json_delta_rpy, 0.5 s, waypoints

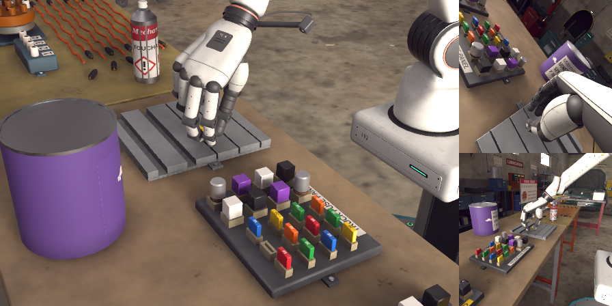R 571 -57 32, 9 -7 -99, 89 46 5, 16, tips 21 48 177, 33 85 178, 9 85 178, -14 57 94, -30 56 85. Base. Camera 1001 733 532, -43 -74 -52, -87 50 2

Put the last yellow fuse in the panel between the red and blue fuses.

{"arm": {"position": {"x": -2.5, "y": -4.3, "z": 30.0}, "rotation": {"roll": 1.1, "pitch": 0.9, "yaw": -5.7}, "thumb": {"thumb_x": 0.2, "thumb_y": -0.1, "thumb_z": 0.0}, "index": {"index_x": 0.0, "index_y": 0.1, "index_z": 0.0}, "middle": {"middle_x": 0.0, "middle_y": 0.1, "middle_z": 0.0}, "ring": {"ring_x": 0.0, "ring_y": 0.1, "ring_z": -0.8}, "little": {"little_x": 0.5, "little_y": 0.1, "little_z": -0.6}}, "base": {"forward": -0.4, "left": 0.0, "turn_left": 0.0}}
